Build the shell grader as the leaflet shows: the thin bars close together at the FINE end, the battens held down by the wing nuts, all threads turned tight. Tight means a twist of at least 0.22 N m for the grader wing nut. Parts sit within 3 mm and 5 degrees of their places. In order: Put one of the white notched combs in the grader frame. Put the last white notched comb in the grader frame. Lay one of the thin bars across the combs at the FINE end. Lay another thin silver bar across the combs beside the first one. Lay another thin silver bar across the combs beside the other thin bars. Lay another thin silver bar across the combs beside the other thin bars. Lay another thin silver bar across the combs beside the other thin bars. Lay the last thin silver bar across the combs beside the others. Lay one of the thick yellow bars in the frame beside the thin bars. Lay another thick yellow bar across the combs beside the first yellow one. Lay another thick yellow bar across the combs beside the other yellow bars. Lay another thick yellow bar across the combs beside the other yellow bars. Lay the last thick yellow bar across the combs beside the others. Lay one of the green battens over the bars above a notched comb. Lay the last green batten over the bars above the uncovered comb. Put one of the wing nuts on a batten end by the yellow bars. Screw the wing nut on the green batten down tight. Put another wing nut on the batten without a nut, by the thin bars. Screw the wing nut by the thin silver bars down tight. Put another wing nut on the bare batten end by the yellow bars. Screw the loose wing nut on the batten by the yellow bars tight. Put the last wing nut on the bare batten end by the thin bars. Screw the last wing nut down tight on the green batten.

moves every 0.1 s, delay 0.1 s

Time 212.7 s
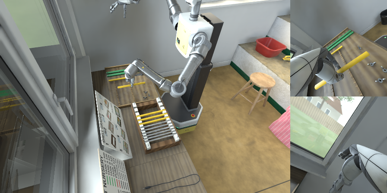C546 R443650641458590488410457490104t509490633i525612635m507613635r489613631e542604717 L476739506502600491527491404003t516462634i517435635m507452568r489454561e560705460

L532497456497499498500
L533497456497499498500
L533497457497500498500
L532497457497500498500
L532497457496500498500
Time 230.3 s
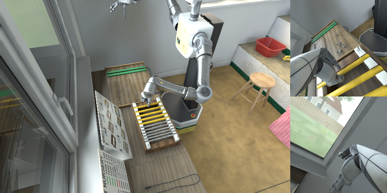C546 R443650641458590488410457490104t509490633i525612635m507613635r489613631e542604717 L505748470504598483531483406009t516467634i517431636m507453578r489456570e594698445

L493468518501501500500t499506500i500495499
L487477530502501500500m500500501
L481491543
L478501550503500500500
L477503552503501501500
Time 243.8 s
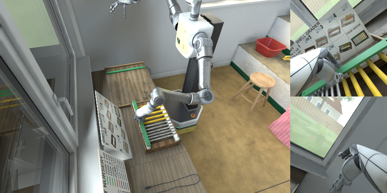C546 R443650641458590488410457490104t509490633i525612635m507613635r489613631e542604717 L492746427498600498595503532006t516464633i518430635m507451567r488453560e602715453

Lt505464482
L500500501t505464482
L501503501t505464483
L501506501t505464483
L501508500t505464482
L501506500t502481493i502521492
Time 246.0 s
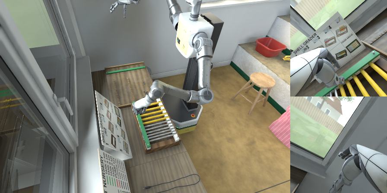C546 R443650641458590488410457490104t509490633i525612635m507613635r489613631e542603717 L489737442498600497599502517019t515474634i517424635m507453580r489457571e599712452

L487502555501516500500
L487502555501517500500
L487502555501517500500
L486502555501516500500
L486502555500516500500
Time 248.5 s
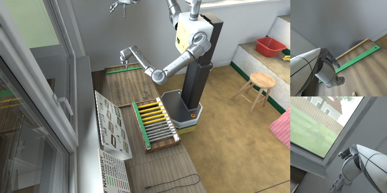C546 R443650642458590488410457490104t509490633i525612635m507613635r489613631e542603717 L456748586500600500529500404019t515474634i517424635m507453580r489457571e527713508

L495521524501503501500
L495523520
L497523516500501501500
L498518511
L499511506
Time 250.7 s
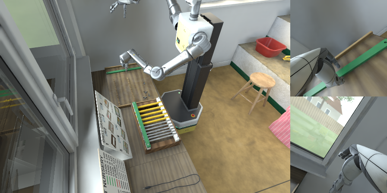C546 R443650642458590488410457490104t509490633i525612635m507613635r489613631e542603717 L454766597500600500525500403019t515474634i517424635m507453580r489457571e528718520

L501504499
hold
hold
Lt500497500i499501500
Lt501494500i499504500
hold
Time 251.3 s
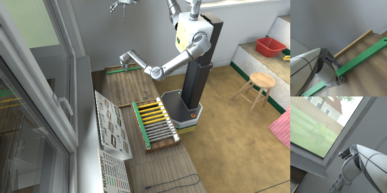C546 R443650642458590488410457490104t509490633i525612635m507613635r489613631e542603717 L454767597500600500525500403017t515472634i516425635m507453580r489457571e528718520

Lt501494500i500505500
Lt501495500i501505500
Lt501495500i501506500
Lt500499500i500503500
Lt501484495i502516495m500500498r500500498
Lt503469487i505530487m500500496r500500497
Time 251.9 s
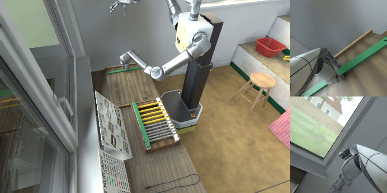C546 R443650642458590488410457490104t509490633i525612635m507613635r489613631e542603717 L454767597500600500525500403009t516467635i516431636m507453580r489457571e528718520

Lt505458479i508540479r500500497
Lt505459479m500500497r500500497
Lt505459479i507540478m500500497r500500497
Lt505460480m500500497r500500497
Lt505460480i508540479m500500497r500500497
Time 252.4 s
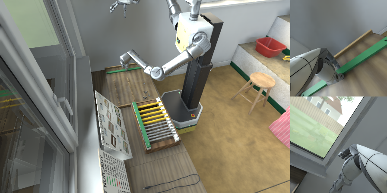C546 R443650642458590488410457490104t509490633i525612635m507613635r489613631e542603717 L454767597500600500525500403006t516464634i517431635m507453574r489457566e528718520

Lt505460480m500500497r500499497
L501498499t505460480m500500497r500499497
L501493499t505460480m500500497
L502486499t505460480m500500497r500499498
L503477498t505460479m500499497
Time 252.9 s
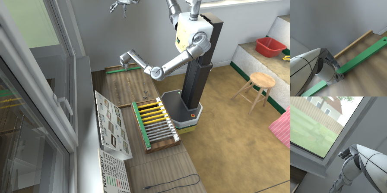C546 R442650642458590488410457490104t509490633i525612635m507613635r489613631e542603717 L454765597500600500525500403006t516464634i516431635m507452569r489455562e527718519

L504468496t505460479r500499499
L505458493t505460480r500498499
L507451488500499500500t505460480
L511451479500497499500t505461480i509541478
L515458470500494499500t505461480
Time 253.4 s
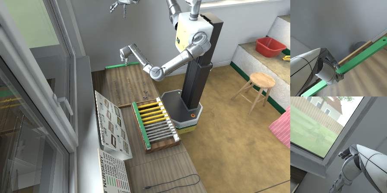C546 R443650642458590488410457490104t509490633i525612635m507613635r489613631e542603717 L457743592499600500528500404007t516464634i516431635m507452568r489453560e526712511

L520471461500490499500t505461480
L523484453500488500500t505460480
L524494449500486499500t505461480
L524498449500485499500t505461480
L524500449500485499500t504461480
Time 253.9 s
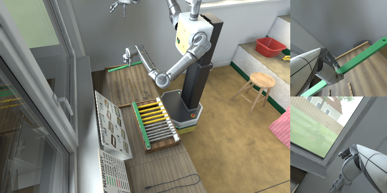C546 R443650641458590488410457490104t509490633i525612635m507613635r489613631e542604717 L467735568499600500549501413007t516464634i516431635m507452568r489453560e538716490

L524500449500485499500t504461480
L524500449500486499500t504461480e537510471
L524499448500486499500t504461480
L524499448499485499500t504461480
L524500448499485500500t504461480
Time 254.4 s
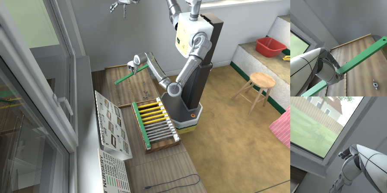C546 R443650642458590488410457490104t509490633i525612635m507613635r489613631e542604717 L478735540500600500570501429007t516464634i516431635m507452568r489453560e558720473

L524500449500485500500t504461480
L524499449500485499500t504461480
L524499449500485499500t504461480
L524500449499485499500t504461480e542498483
L524500449499485499500t504461480
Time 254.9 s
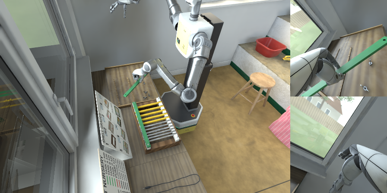C546 R443650641458590488410457490104t509490633i525612635m507613635r489613631e542604717 L490735513500600500587501451007t516464634i516431635m507452568r489453560e581720460

L525499449499485500500t504461480
L526499450499485500500t504461480
L527499451500485500500t504461480
L529499453500485499500t504461480
L531499454499485499500t504461480e542493496
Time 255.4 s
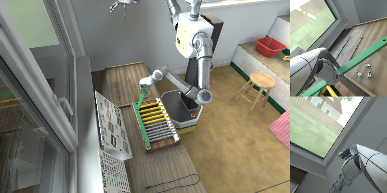C546 R443650641458590488410457490104t509490633i525612635m507613635r489613631e542604717 L503735486500600501597501477007t516464634i516431635m507452568r489453560e605715453

L533499455499485500500t504461480e542494500
L534500457499485500500t504461480e541494502
L536499458499486499500t504461480
L538499460500486499500t504461480
L539499460500485500500t504461480
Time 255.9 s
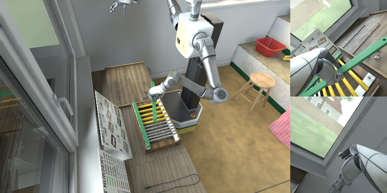C546 R443650641458590488410457490104t509490633i525612635m507613635r489613631e542604717 L520734462500600500600500503007t516464634i516431635m507452568r489453560e629711454

L539500461499485500500t504461480
L537500463499486499500t504461480
L533502467499488499500t504461480
L525507474500491499500t504461480e518504511
L517512483500495499500t503461480
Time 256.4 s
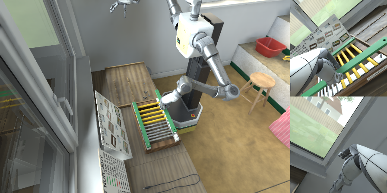C546 R443650641458590488410457490104t509490633i525612635m507613635r489613631e542604716 L537736443499600500597500526007t516464634i516431635m507452568r489453560e646710459

L509514490t503461480
L505513495499499500500t503461481
L502507498t503461481
Lt503461480
Lt503461480
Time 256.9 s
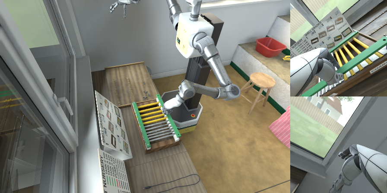C546 R443650641458590488410457490104t509490633i525612635m507613635r489613631e542603716 L539741440500600500596500528007t516464634i516431635m507452568r489453560e648712462

Lt503461480
Lt503461481
Lt503461480
Lt503461480
L501498502t503461480
Lt503461480
Lt503461480
Lt503461480i509542477
Lt503461480
L501500501500501500500t503461480
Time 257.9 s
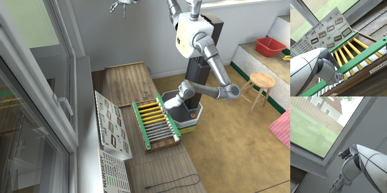C546 R443650641458590488410457490104t509490633i525612635m507613635r489613631e542603716 L539741440500600500596500528007t516464634i516431635m507452568r489453560e648712462

L502501502500502501500t503461480
L502501503500502501500t503461480
L501500502t503461480
L501500501t503461480
L501501501t503461480
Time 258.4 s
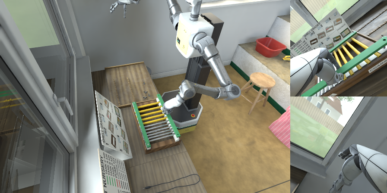C546 R443650641458590488410457490104t509490633i525612635m507613635r489613631e542603716 L540742441499600500597501526007t516464634i516431635m507452568r489453560e649713462

L501502501t503461480
L500502500t503461480
L500501500t502461480
Lt502461480
L501500501t502461480
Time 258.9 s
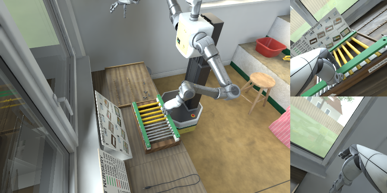C546 R443650641458590488410457490104t509490633i525612635m507613635r489613631e542603716 L540743441499600500597501526007t516464634i516431635m507452568r489453560e649713463

L502501501t502461480
L502501501t502461480
L501501501t502461480
L500502500t502461480
L500503500t502461480
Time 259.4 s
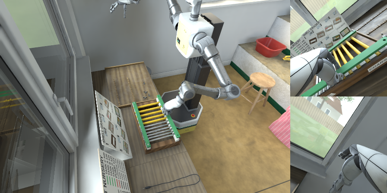C546 R443650641458590488410457490104t509490633i525612635m507613635r489613631e542603716 L540745441499600500597501526007t516464634i516431635m507452568r489453560e649714463

L501502501t502461480
L501500501t502461481
Lt502461481
Lt502461481
Lt502461481
L501501501t502461481
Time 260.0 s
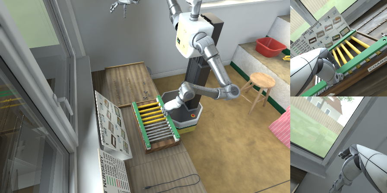C546 R443650641458590488410457490104t509490633i525612635m507613635r489613631e542603716 L540745441499600500597501526007t516464634i516431635m507452568r489453560e649714464

L501504501t502461481
L501506501t502461481
L501507501t502461481
L501506501t500479493i504523492
Lt500499500i500501500
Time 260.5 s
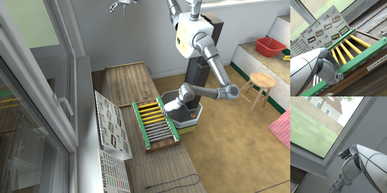C546 R443650641458590488410457490104t509490633i525612635m507613635r489613631e542603716 L540749441499600500597501526007t516464634i516431635m507452568r489453560e649716465

Lt500500499i500499500
Li500499500
Lt500500499
Li500500499
Lt499504500i500496499m500500501
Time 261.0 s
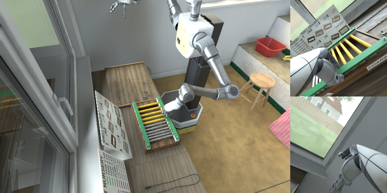C546 R443650641458590488410457490104t509490633i525612635m507613635r489613631e542603716 L540749441499600500597501526011t516467634i516429636m507452567r489453560e649716465

Lt499508500i500494499m500501506r500502505
Lt499507500i500495500m500502508
Lt499503501i500499501m500502508r500501506
L500496500i500502501m500500506r500501506
L501490500t500499500i500503500m500500502r500501505
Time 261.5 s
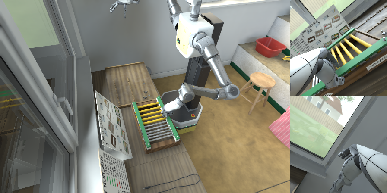C546 R443650641458590488410457490104t509490633i525612635m507613635r489613631e542603716 L540749441499600500597501526020t514474634i516423635m507454576r489455566e649716465

L501482500t501496500m500499503r500501504
L501474501t501494500i500505500
L492473505
L479479511t501495500i500505500
L465487518t500496500i500506500
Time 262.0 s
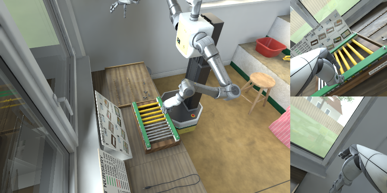C546 R443650641458590488410457490104t509490633i525612635m507613635r489613631e542603716 L536738443499600500597501526010t516468634i516429636m507453580r489456571e645711459

L456495523t500495499i500506499
L452499525t502482494i503518494m500500498r500500498
L451500525t500498499i500503499m499500500r500501500e447515494
L455499530t500491497i501509497m500500498r500500498
L462499537t499508503i499492503m500500501r500500501
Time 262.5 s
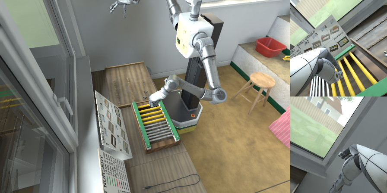C546 R443650641458590488410457490104t509490633i525612635m507613635r489613631e542603716 L511737457500600500597500526000t517458632i518441633m507453579r489457570e619717455

L478500545t499500500i500500501m500501500r500499500
L498500550t499507502i499493502m500500502r500500501
L514500551500502501500i499496501
L521500549500504501500
L517501541501509500500
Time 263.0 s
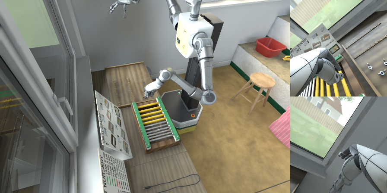C546 R443650641458590488410457490104t509490633i525612635m507613635r489613631e542604717 L510737480499600499597502524003t516463634i517435635m507453581r489456571e611723459

L509503529501514499500
L502503518501518499500
L498503511501519500500
L497502509501519500500
L497502508500519500500
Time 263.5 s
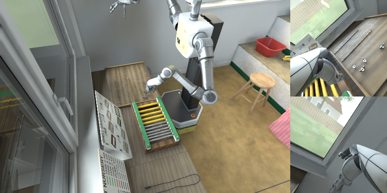C546 R443650641458590488410457490104t509490633i525612635m507613635r489613631e542603716 L513739492499600500600501497004t516464634i517435635m507453581r489456571e613723459

L496502508500520500500
L496502507500520500500
L496501508501519500500
L496502508501519500500e492491493
L496502508501519500500e490492494
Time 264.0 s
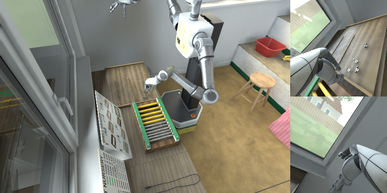C546 R443650641458590488410457490104t509490633i525612635m507613635r489613631e542603716 L510740497500600500591500459004t516464634i517435635m507453581r489456571e610716454

L495501507501519500500e488491493
L496501508500519500500
L496502508500519500500
L496502509501519500500
L496502508501519500500
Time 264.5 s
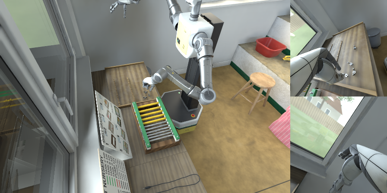C546 R443650641458590488410457490104t509490633i525612635m507613635r489613631e542604717 L507742502500600500571500430004t516464634i517435635m507453581r489456571e602711451

L496502508500519500500
L496501508500519500500
L496501509500519500500
L495501509500518500500
L495503509500519500500
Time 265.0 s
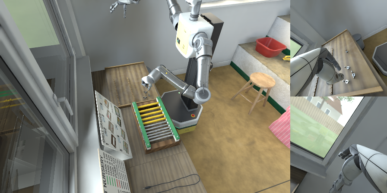C546 R443650641458590488410457490104t509490633i525612635m507613635r489613631e542604717 L505743506500600500542500409004t516464634i517435635m507453581r489456571e592708450

L495504510500519500500
L494510513500517500500
L492517516500513500500
L491522518500509500500
L491524518
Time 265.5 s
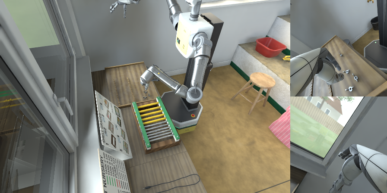C546 R443650641458590488410457490104t509490633i525612635m507613635r489613631e542604717 L501749513500600500517500401004t516464634i517435635m507453581r489456571e583710453

L493523515500502500500
L495518511
L497510507
hold
hold
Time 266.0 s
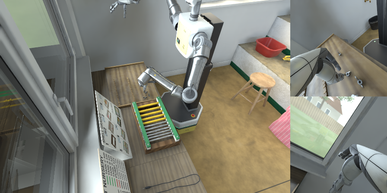C546 R443650641458590488410457490104t509490633i525612635m507613635r489613631e542604717 L498759519500600500514500401004t516464634i517435635m507453581r489456571e577716459

hold
hold
hold
L501500499
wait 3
L502504499
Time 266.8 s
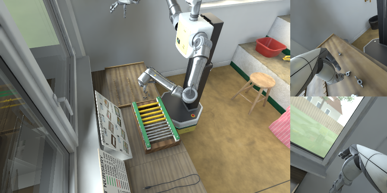C546 R443650641458590488410457490104t509490633i525612635m507613635r489613631e542604717 L498759519500600500514500401004t516464634i517435635m507453581r489456571e578716459

L502508499
L502511499
L502511500e502508506
L501510500
L501508500
